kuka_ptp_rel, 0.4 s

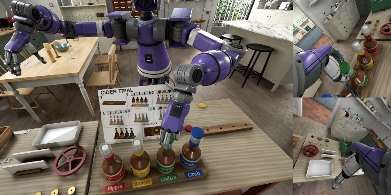R joints 106 73 -62 97 -104 81 -155, 516 -395 409, 0 0 -100, 100 -6 0, 96, tips 15 -12 123, 21 106 124, 4 106 125, -13 107 122. L joints 92 53 -73 94 60 -62 34, 588 238 245, 0 1 -100, -99 16 0, 52, tips 14 -12 125, 24 -80 125, 7 -80 126, -10 -42 58. Torso joints 486. Base. Camera 871 262 643, -74 -26 -62, -30 95 -4

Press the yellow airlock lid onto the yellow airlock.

R: PTP_REL {A1 0.03, A2 0.00, A3 0.01, A4 0.09, A5 -0.02, A6 0.05, A7 0.07}
L: PTP_REL {A1 1.61, A2 2.29, A3 1.06, A4 2.47, A5 3.45, A6 -1.41, A7 -3.22}
L: GRIP(57.3)
L: SET_thumb({thumb_x 0.6, thumb_y -3.4, thumb_z 0.0})
L: SET_index({index_x 0.0, index_y 1.7, index_z 0.0})
L: SET_middle({middle_x -0.9, middle_y 2.0, middle_z 0.0})
L: SET_ring({ring_x 0.1, ring_y 0.3, ring_z 4.1})
